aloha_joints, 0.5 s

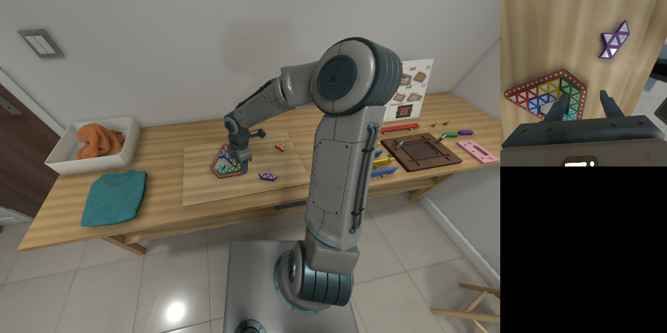R joints 8 28 42 116 -27 45 -67, 456 193 73, 0 0 -100, -89 -46 0, 62. Torso joints 427. Camera -2 151 652, 61 1 -79, 1 -100 0
[0.134, 0.495, 0.726, 2.023, -0.464, 0.793, -1.176, 0.56, 0.427]

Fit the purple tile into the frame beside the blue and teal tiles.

[0.510, 0.437, 0.815, 2.204, -0.500, 0.696, -1.745, 0.56, 0.427]
